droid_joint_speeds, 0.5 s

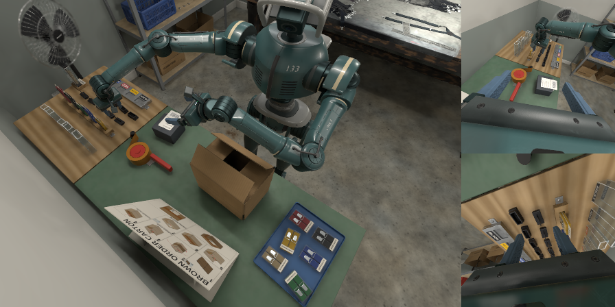R joints 98 58 -121 44 -89 73 -95, 492 -659 1007, -5 -33 -94, 99 -13 0, 59. L joints 78 7 -62 92 -97 53 -5, 447 -198 1242, 10 -89 -44, -99 -11 1, 105. Torso joints 482. Base. Camera 783 276 1830, -42 -32 -85, -57 82 -3

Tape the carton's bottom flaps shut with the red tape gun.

[-0.01, -0.01, 0.00, -0.02, 0.01, 0.00, -0.01, 0.46, 0.00, 0.00, 0.00, -0.01, 0.00, 0.00, -0.01, 0.05, 0.000, 0.001, 0.158, 0.068]
